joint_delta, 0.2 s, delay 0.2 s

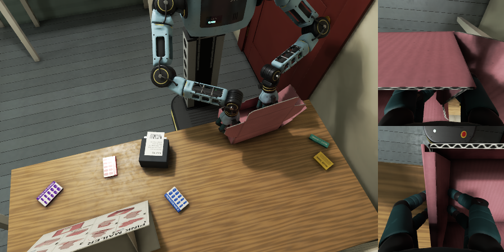R joints 46 18 -69 85 49 -89 -37, 447 -45 27, -1 1 -100, -10 99 1, 22, tips 19 -20 129, 19 19 130, -19 18 130, -19 -19 129. L joints 39 49 -76 116 29 -74 -16, 421 170 24, 36 2 -93, -7 100 0, 0, tips 18 5 130, 19 -8 130, -19 -3 130, -19 12 131. Torso joints 738. Base. Camera 1014 -392 1140, -48 13 -87, 26 97 0

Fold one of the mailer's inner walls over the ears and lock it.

R501503501500501499497479t500507498i500484494m500485495r500513496 L492497492493478510509500t501488495i500519491m500516491r500479490 B500500500
